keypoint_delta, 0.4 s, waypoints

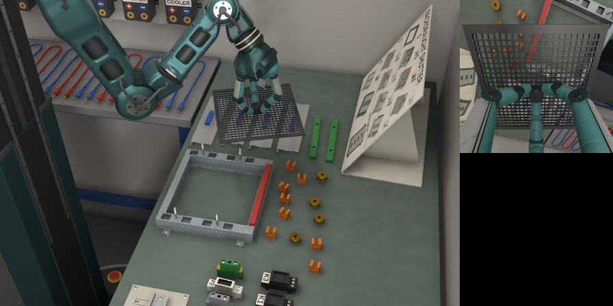R 29 810 1088, 0 100 0, -91 0 41, 18, tips 0 -18 151, 15 9 151, -15 8 151. Base. Camera 1022, -2 66 75, 100 4 0

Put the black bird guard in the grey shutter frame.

R498499501488501506515501494t500514493i484486489m515488491 B388510396
